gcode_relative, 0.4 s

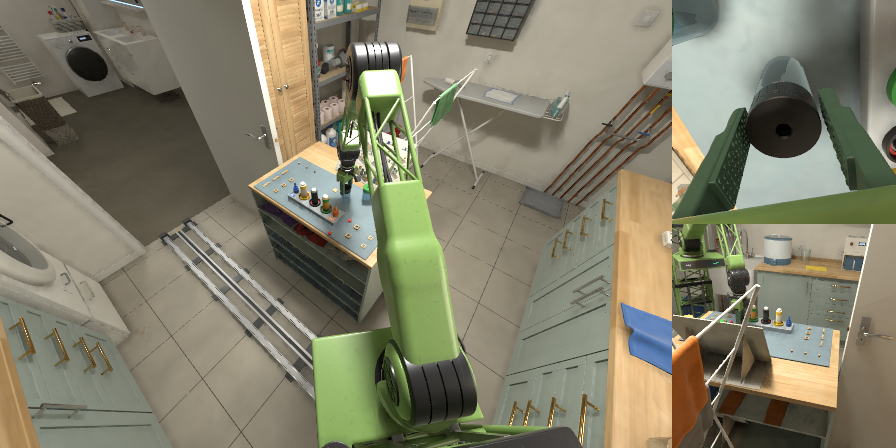R 926 4 931, 0 0 -100, -71 71 0, 56. Base. Head -8 50. Camera 16 184 1759, 64 -9 -77, -14 -99 0

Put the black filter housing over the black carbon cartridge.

G91 G1 X0.5 Y0.0 Z2.0 A0.0 B0.0 C0.0 S40.6
